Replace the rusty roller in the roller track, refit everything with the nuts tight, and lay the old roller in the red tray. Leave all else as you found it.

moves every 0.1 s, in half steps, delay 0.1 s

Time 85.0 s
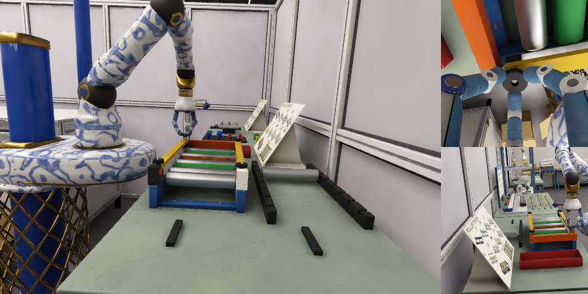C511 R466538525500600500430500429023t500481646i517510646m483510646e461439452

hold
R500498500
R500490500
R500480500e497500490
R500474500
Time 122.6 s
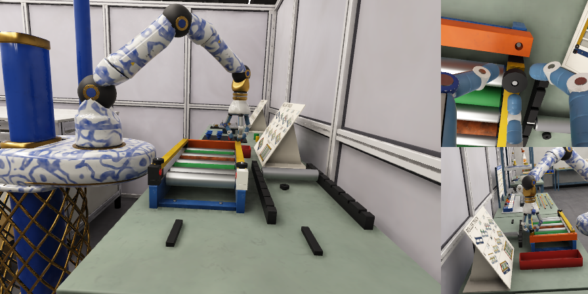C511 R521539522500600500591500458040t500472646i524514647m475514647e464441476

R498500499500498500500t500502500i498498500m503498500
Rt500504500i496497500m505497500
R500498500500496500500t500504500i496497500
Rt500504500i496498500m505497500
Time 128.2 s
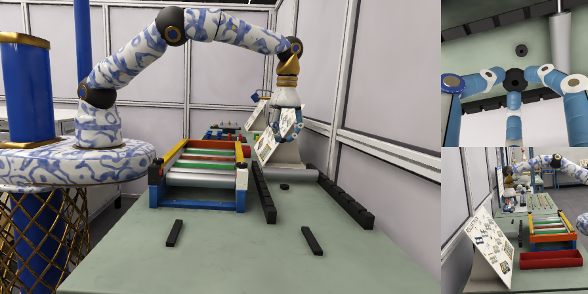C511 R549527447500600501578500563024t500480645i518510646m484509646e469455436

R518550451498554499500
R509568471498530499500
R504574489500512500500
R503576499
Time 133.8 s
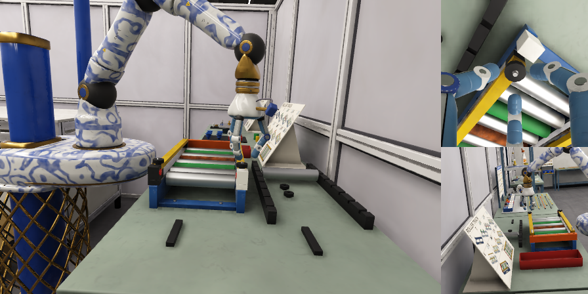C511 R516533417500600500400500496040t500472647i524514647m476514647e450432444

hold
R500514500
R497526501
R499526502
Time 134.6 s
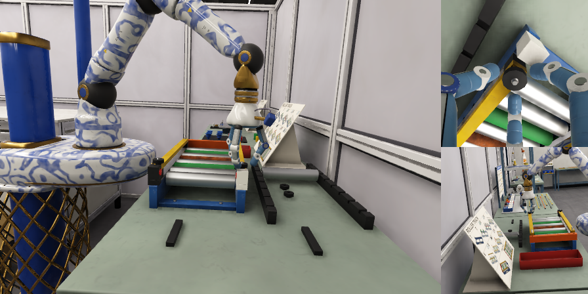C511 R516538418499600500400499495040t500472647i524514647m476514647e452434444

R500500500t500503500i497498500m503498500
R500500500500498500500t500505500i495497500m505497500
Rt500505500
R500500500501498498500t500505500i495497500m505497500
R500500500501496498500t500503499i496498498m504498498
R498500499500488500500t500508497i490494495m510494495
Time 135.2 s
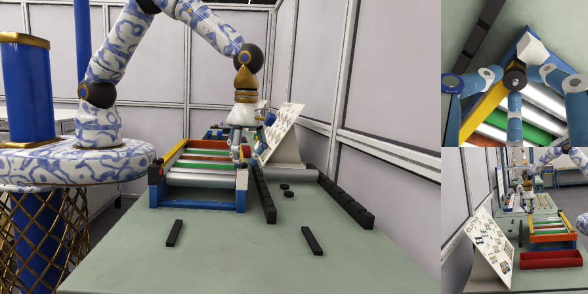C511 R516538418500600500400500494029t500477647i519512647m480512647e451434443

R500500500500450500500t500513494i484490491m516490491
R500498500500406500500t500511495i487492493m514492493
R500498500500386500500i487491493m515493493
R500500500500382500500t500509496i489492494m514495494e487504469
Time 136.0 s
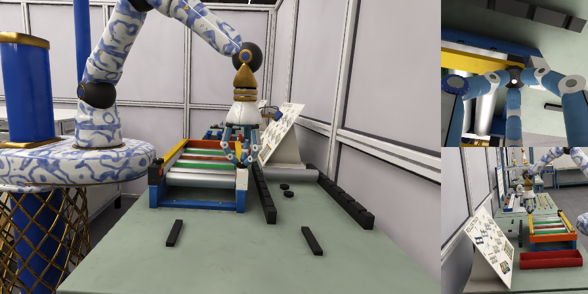C511 R516538418500600499476499403016t500485644i514508644m485507644e448434436

R500506500500384500500t500501500i495497498m506498498
R500506500500384500500i494496497m507497497
R500506500500384500500t500502499i493496497m508497497
R500506500500384500500t500503499i492495496m509496496e491516464
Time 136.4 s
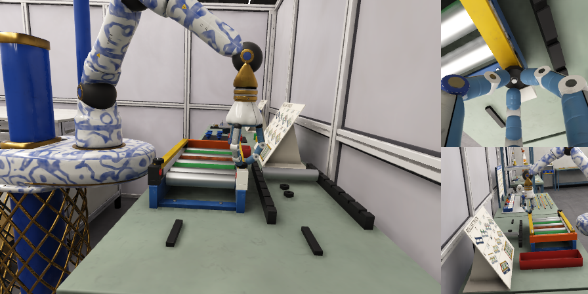C511 R516538418500600500561499421016t500485644i514508644m485507645e445436429

R500508500500384500500
R500508500500384500500
R500508500500384500500t500502499i493496497m508497497e491520464
R498508499500384500500m507497497e490524461
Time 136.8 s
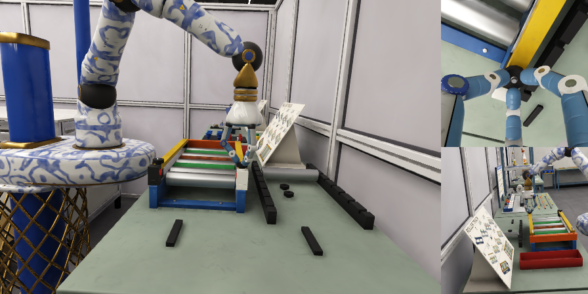C511 R516538418500600500600500498016t500485644i514508644m485507645e443439422

R498508499500384500500t500501499i494497497m507498497e491524464
R498508499498382499500t500501500e493526465
R498508499498384499500e495526465
R498508499499384502500t500503499i492495496m509496496e496530466
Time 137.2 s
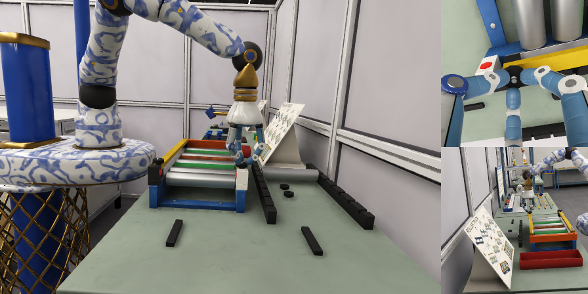C511 R516538418501600500564499577016t500485644i514508644m485507645e441444415

R499508497499384502500i491495496e496532468
R499508497500382500500i492495496e496532468
R499508497498384499500t500502499i493495497m508497496e495532470
R499508497498384499500e497534471
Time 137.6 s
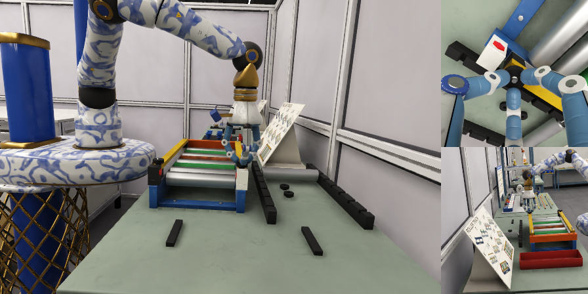C511 R516538418500600500480500598016t500485644i514508644m485507645e439450408

R499508497497384501500i494496497e498534473
R499508497500392500500t500501500m507497497
R499508497500434500500
Rt500502499i493495497m509497496
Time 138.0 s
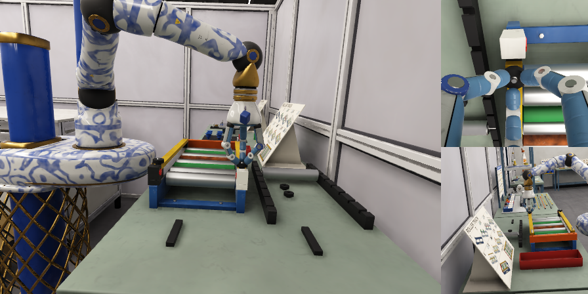C511 R516538418500600500413500549016t500485644i514509644m484507645e438456402

hold
R501508498500500500500i494496497m508498496
hold
hold
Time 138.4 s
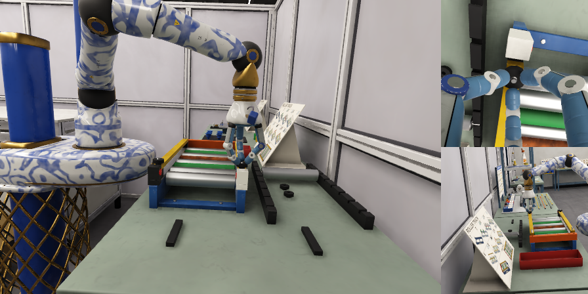C511 R516538418500600500408500539016t500485644i513509644m484507645e438457402

R501506498499502502500
Rt500498501i498498499m505500499
R501502498500504500500t500492502i505502501m498504501
R501502498500512500500t500487503i510505502m492507502
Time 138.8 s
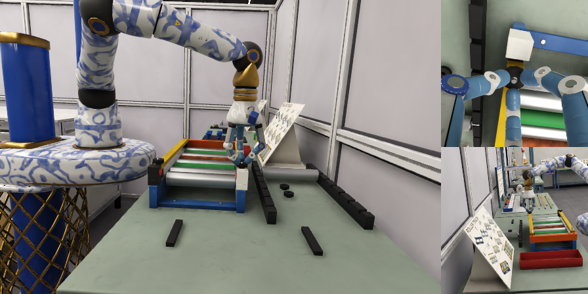C511 R516538418500600500408500540016t500485644i513509644m484507645e438457402

R500502500500552500500t500488503i512505503m491507502
R499502502502596501500t500493501i508504502m491507502e503476519
R499500502502614501500m495503501
R500498500502616501500m499501500
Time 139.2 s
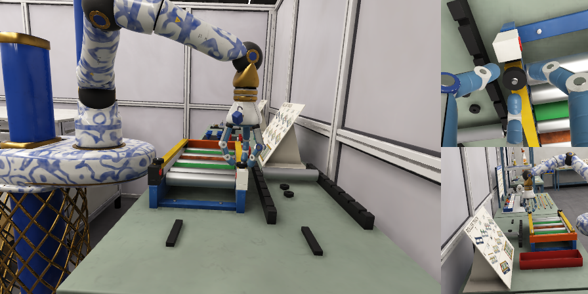C511 R516538418500600500439500579039t500472647i524514647m476514647e438454404

R500498500502616501500m501499500e505472526
R499500502502616501500m501499500
R500500500501616503500
R500498500499616502500e510476530
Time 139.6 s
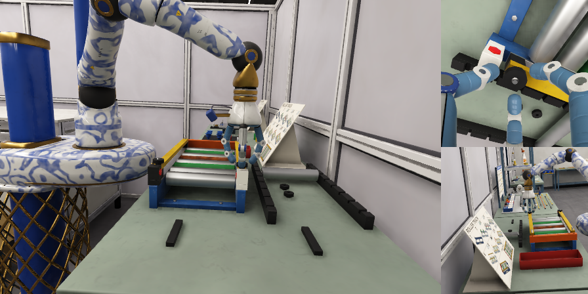C511 R516538418500600501522499597040t500472646i524514647m476514647e440447410

R500498500500618500500
R500500500502616501500
R502500501502618501500
R500500500500616500500e507482531
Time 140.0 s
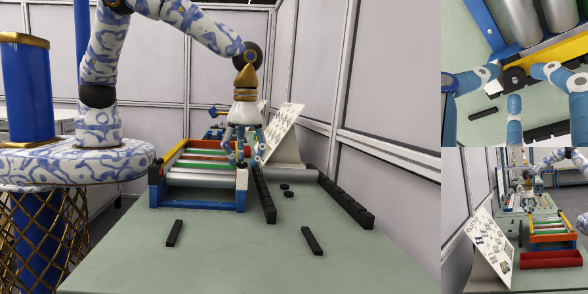C511 R516538418500600500590500543040t500472646i524514647m476514647e442442417

R500500500500618500500
R500500500500616500500
R500498500500616500500
R499498502502614501500e507488526
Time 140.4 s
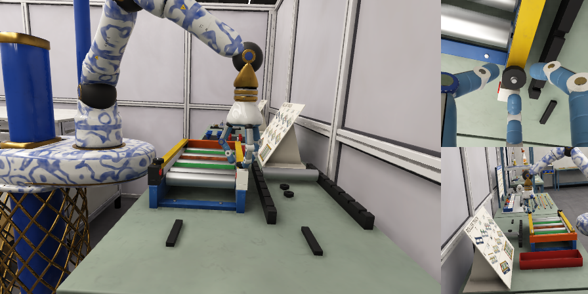C511 R516538418500600500590500456040t500472646i524514647m476514647e444438425

R500498500502616501500
R500500500500618500500
R500500500500616500500
R500500500500616500500e508494523
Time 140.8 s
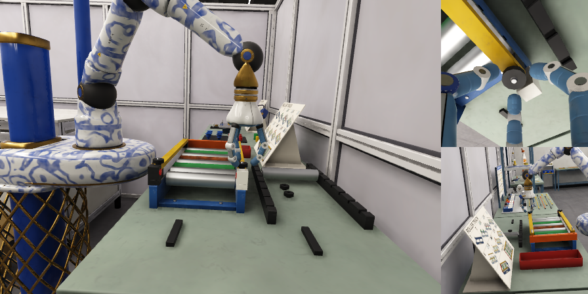C511 R516538418500600500523500403040t500472646i524514647m476514647e446435431

R500500500500616500500
R500500500500616500500
R499500502500618500500
R500502500500618500500
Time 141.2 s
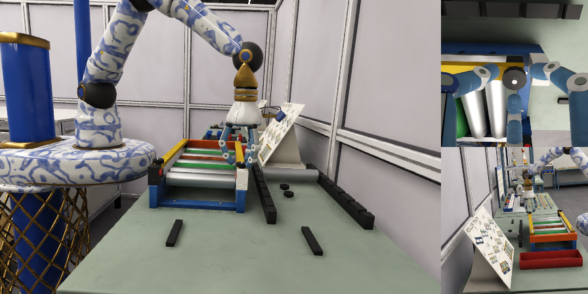C511 R516538418500600500438500422040t500472646i524514647m476514647e448434437

R500504500500616500500e511500520
R500504500500610500500
R498502499500566500500
R500500500500522500500
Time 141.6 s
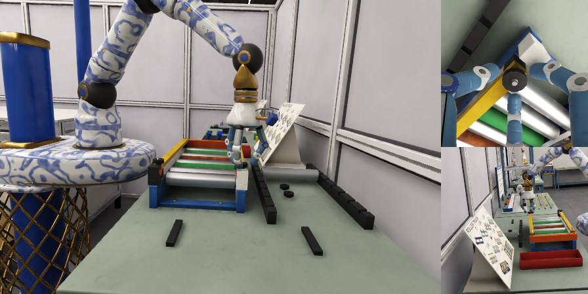C511 R516538418500600500400500492040t500472646i524514647m476514647e451434442

R500500500
hold
Rt500502500i497498500m503499500
Rt500504500i495497500m505497500
R500500500500498500500t500504500
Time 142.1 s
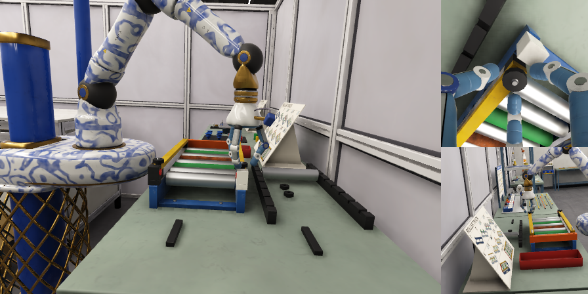C511 R516538418500600500400500495039t500472646i524514647m476514647e451434443

Rt500504500i495497500m505497500
R500500500500498500500t500504500
Rt500501500i498499499m502499499
R500500500500490500500t500505498i491495496m508495496
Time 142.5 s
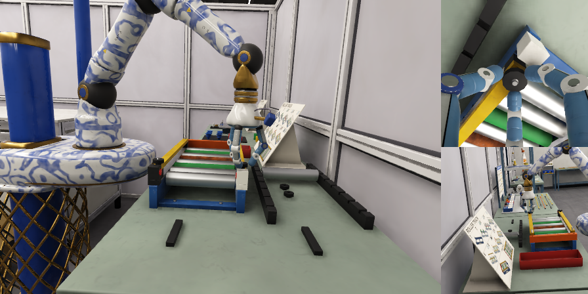C511 R516538418500600500400500494028t500477646i519511647m481511647e451434443

R500500500500448500500t500511495i484491492m515491492
R500500500500406500500t500515493i480488488m520489488
R500498500500386500500m520490489
R500498500500382500500t500513494i482488489m520491489e489504470
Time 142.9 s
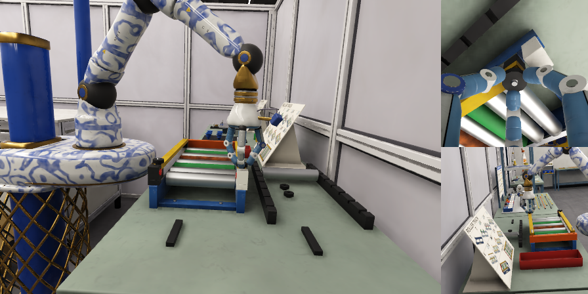C511 R516539418500600500409500458023t500480645i516510646m482508646e450434441

R500500500500382500500
R500500500500384500500m520492490
R502500501500386500500m520493490
R502500501501382498500e487508467
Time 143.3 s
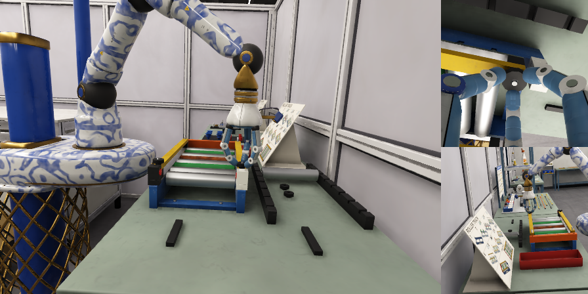C511 R516539418500600500476500403023t500480645i516510646m483508645e448435435

R500500500501382498500
R500500500500384500500
R502500501498384499500e489514468
R502500501500382500500
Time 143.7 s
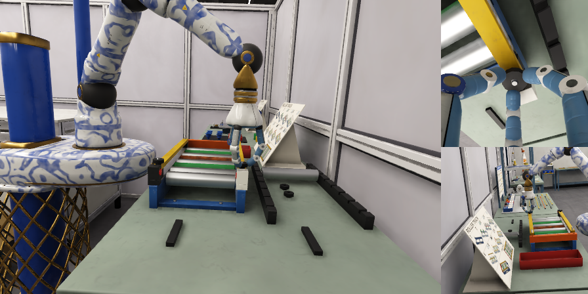C511 R516539418500600500561500420023t500480645i516510646m483508646e446436429

R500500500500382500500
R502502501500384500500i483487489m521494489
R502500501500384500500e491518464
R502500501500382500500
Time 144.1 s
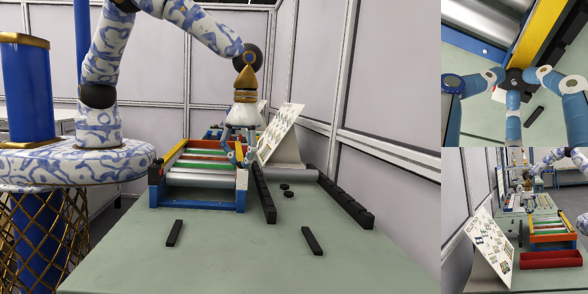C511 R516539418500600500600500497022t500480645i516510646m483508646e443439422

R502502501501382498500
R501502503501382498500e490526466
R499502502498382499500i481490489m519493490
R500502500498382499500
